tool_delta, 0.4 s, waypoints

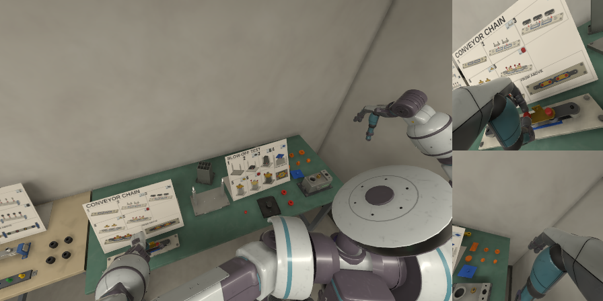R 697 672 793, 0 100 0, 6 0 100, 119, tips 21 -14 152, 30 130 154, 6 130 155. L -395 1110 355, 0 100 1, 58 1 -82, 2, tips 24 -41 133, 27 -73 135, 9 -56 79. Base. Camera 2012, 1 73 68, 100 -1 0

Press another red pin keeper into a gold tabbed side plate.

R500500501500500500500 L500499510499500500498t501495498i501505498m500500500 B500500500
